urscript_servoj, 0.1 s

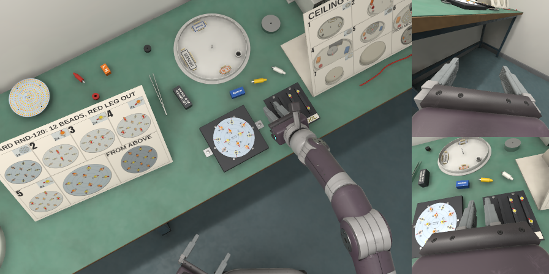R joints -16 37 21 75 122 10 50, 671 24 852, 71 36 -61, 46 -89 1, 22. L joints 71 44 48 123 -91 -70 143, 290 206 737, 82 -51 -26, -52 -85 2, 94. Torso joints 543. Base. Camera 238 216 2218, 25 0 -97, -2 -100 0
servoj([-0.2827, 0.6412, 0.3737, 1.3042, 2.1284, 0.1728, 0.8788]) # right
rq_move(196) # right
servoj([1.2306, 0.7759, 0.8448, 2.1492, -1.5837, -1.2285, 2.5014]) # left
rq_move(0) # left
set_torso([0.543])
set_base([0.000, 0.000, 0.0000])

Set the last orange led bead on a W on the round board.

servoj([-0.1886, 0.7931, 0.1324, 1.4110, 1.7123, 0.3536, 1.1230]) # right
servoj([1.2316, 0.7741, 0.8439, 2.1517, -1.5858, -1.2281, 2.5027]) # left
set_base([0.000, 0.000, 0.0001])
